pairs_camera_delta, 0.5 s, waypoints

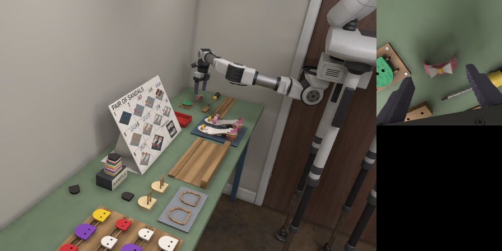R 72 -217 1882, -11 88 46, 61 -31 73, 72. Base. Camera 761, 11 -88 -47

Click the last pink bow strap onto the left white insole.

position x=-3 y=+44 z=+24 rotation rx=+0.0 ry=-0.7 rz=+0.3 | base forward=+0 left=+0 turn_left=+0.0
